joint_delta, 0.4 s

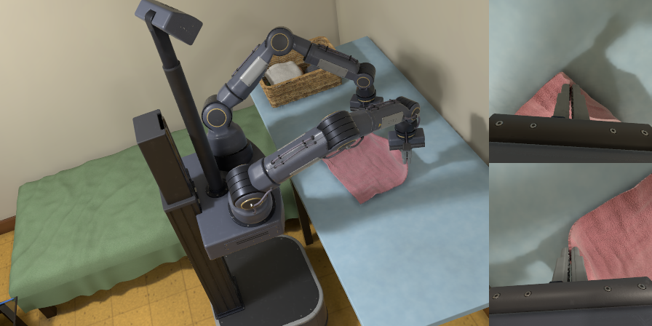R joints 3 58 18 65 -39 66 136, 611 -159 883, 1 0 -100, -93 36 -1, 3. L joints -10 58 9 70 -30 62 81, 577 69 883, 0 0 -100, 75 -66 0, 3. Torso joints 516. Base. Camera 13 -1311 2201, 4 73 -68, 94 -26 -22

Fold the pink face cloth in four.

R524424526616483473388501 L485438499590507467542501
